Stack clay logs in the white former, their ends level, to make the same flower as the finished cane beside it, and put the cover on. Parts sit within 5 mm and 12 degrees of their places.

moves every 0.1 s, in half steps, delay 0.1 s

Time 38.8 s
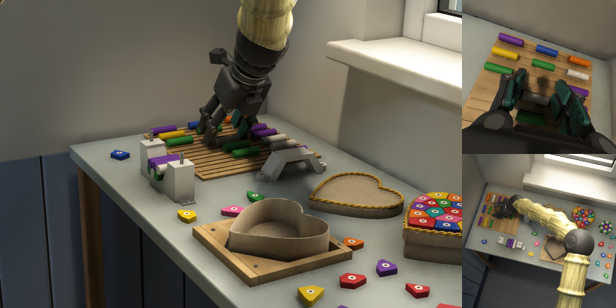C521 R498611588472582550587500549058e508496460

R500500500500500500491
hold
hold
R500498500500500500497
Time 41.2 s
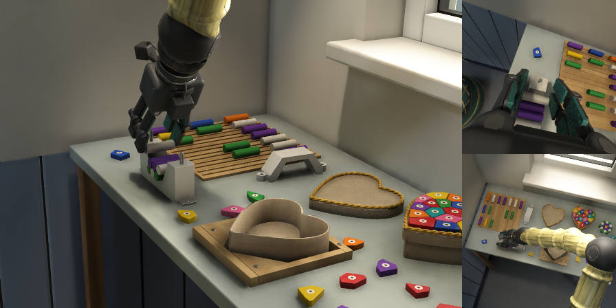C521 R471599547472582551587499549050e505464437

R499514501
R500528500499502501500
R500526500
R500514500500500500510
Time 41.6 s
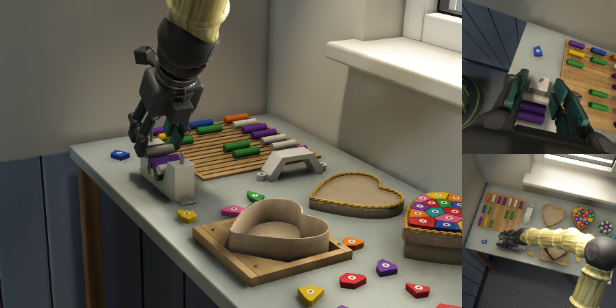C521 R471602547472582550588500548050e505466439

R500506500499500499508
hold
R500500500500500500500
R499496499
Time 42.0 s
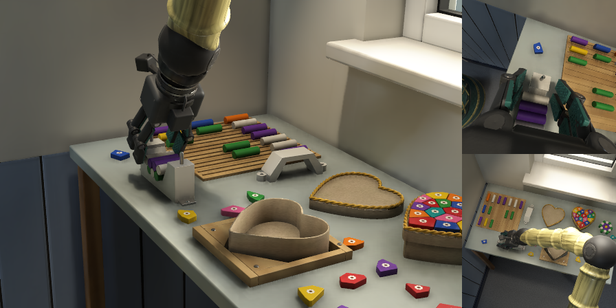C521 R471604547473582550588500548058e505466440

R500480500
R499458507
R502440524
R505432544e484476496
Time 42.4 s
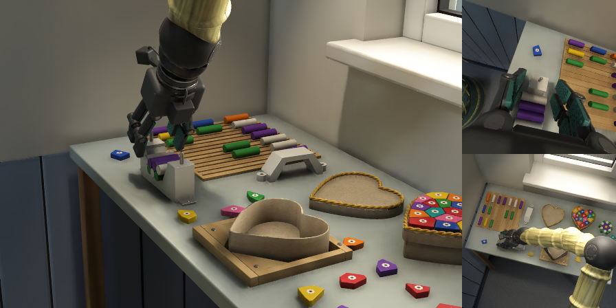C521 R471600548472582550588500548058e505464438

R509444569e486492517
R512466586e487510543
R511486596e489524558
R511502596e492538564
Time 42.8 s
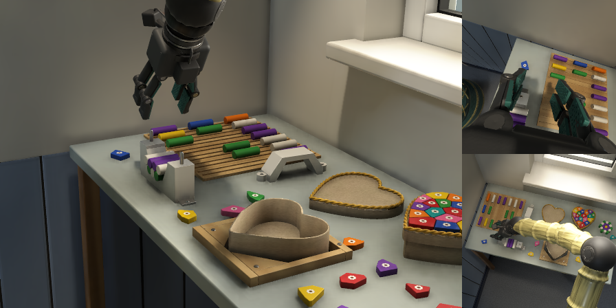C521 R473589561472582550588500548058e501462442

R512520592
R512538583
R510558562
R505566541
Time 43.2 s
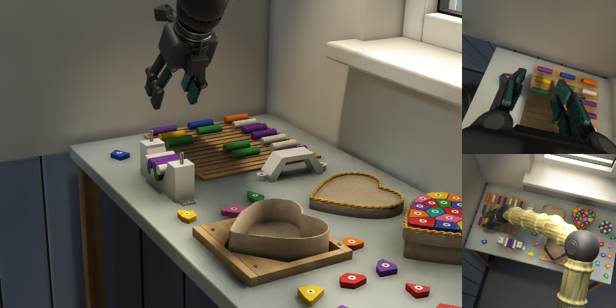C521 R476592581472582549588501548058e500471456

R503558520
R502540507
R500520500
hold
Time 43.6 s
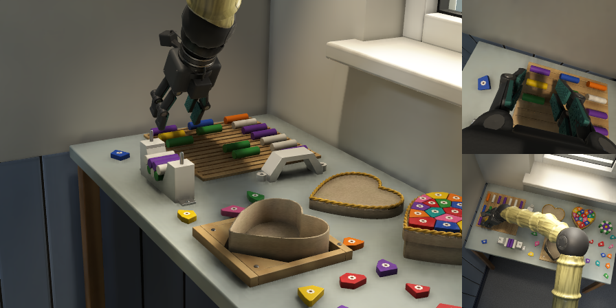C521 R476604587472582550588501548058e500481463

hold
hold
R500518497501498499500
R500534494e513528501
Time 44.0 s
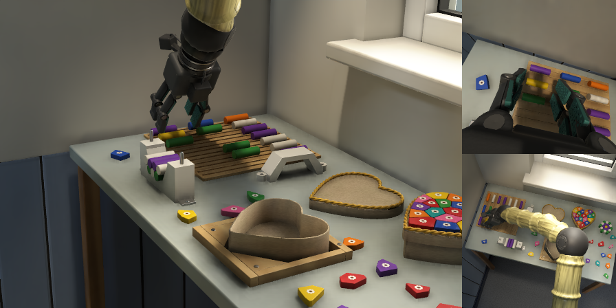C521 R476605586472582550588500548058e500482464

R501536496500498500500
R501522499
hold
hold
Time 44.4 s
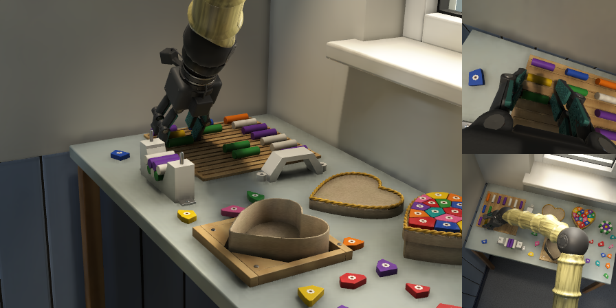C521 R477611586472582550587500549058e502487464

R499498501500500500491
hold
hold
R500500500500500500497
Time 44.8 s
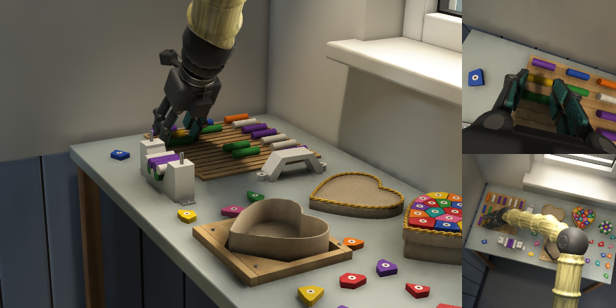C521 R476611586472582550587500549050e502487464

R500496500
R499480499
R498458493500500500496
R498434473501500499509
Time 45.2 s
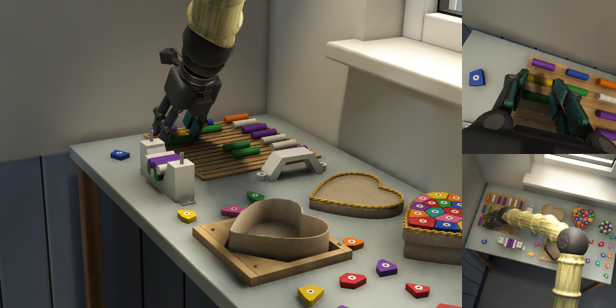C521 R476610586472582550587500549049e502486464

R499426449
R501436426
R502454411499500501500e515446420
R502472402e518456418
